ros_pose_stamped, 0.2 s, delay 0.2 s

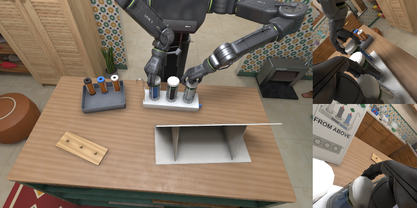R 424 -93 164, 0 0 -100, 91 -42 0, 53, tips 5 6 104, 23 70 105, 8 73 105, -8 36 47, -18 35 43. L 422 80 164, -1 -1 -100, -3 100 -1, 52, tips 20 -7 105, 18 -71 105, 3 -72 105, -9 -36 47, -18 -35 43. Base. Camera 1013 -54 775, -59 -3 -80, -7 100 2
right_pose: {position: {x: 0.4244, y: -0.0931, z: 0.1639}, orientation: {x: -0.844, y: -0.537, z: 0.000, w: 0.000}}
right_gripper: {position: 0.0533}
right_thumb: {thumb_x: 0.0049, thumb_y: 0.0059, thumb_z: 0.1038}
right_index: {index_x: 0.0230, index_y: 0.0704, index_z: 0.1054}
right_middle: {middle_x: 0.0076, middle_y: 0.0732, middle_z: 0.1055}
right_ring: {ring_x: -0.0082, ring_y: 0.0361, ring_z: 0.0472}
right_little: {little_x: -0.0184, little_y: 0.0351, little_z: 0.0427}
left_pose: {position: {x: 0.4218, y: 0.0802, z: 0.1642}, orientation: {x: 0.013, y: -1.000, z: 0.003, w: 0.003}}
left_gripper: {position: 0.0520}
left_thumb: {thumb_x: 0.0204, thumb_y: -0.0066, thumb_z: 0.1045}
left_index: {index_x: 0.0181, index_y: -0.0709, index_z: 0.1053}
left_middle: {middle_x: 0.0030, middle_y: -0.0716, middle_z: 0.1055}
left_ring: {ring_x: -0.0085, ring_y: -0.0360, ring_z: 0.0467}
left_little: {little_x: -0.0184, little_y: -0.0351, little_z: 0.0430}
base: {forward: 0.0000, left: 0.0000, turn_left: 0.000}

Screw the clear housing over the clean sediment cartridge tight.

right_pose: {position: {x: 0.4245, y: -0.1000, z: 0.2320}, orientation: {x: -0.838, y: -0.545, z: 0.001, w: 0.000}}
right_gripper: {position: 0.0784}
right_thumb: {thumb_x: 0.0110, thumb_y: -0.0055, thumb_z: 0.1040}
right_index: {index_x: 0.0204, index_y: 0.0855, index_z: 0.1054}
right_middle: {middle_x: 0.0061, middle_y: 0.0877, middle_z: 0.1057}
right_ring: {ring_x: -0.0082, ring_y: 0.0345, ring_z: 0.0520}
right_little: {little_x: -0.0179, little_y: 0.0336, little_z: 0.0463}
left_pose: {position: {x: 0.4227, y: 0.0880, z: 0.2289}, orientation: {x: 0.024, y: -1.000, z: 0.004, w: 0.003}}
left_gripper: {position: 0.0796}
left_thumb: {thumb_x: 0.0142, thumb_y: 0.0069, thumb_z: 0.1035}
left_index: {index_x: 0.0191, index_y: -0.0851, index_z: 0.1054}
left_middle: {middle_x: 0.0049, middle_y: -0.0856, middle_z: 0.1056}
left_ring: {ring_x: -0.0085, ring_y: -0.0345, ring_z: 0.0512}
left_little: {little_x: -0.0179, little_y: -0.0341, little_z: 0.0460}
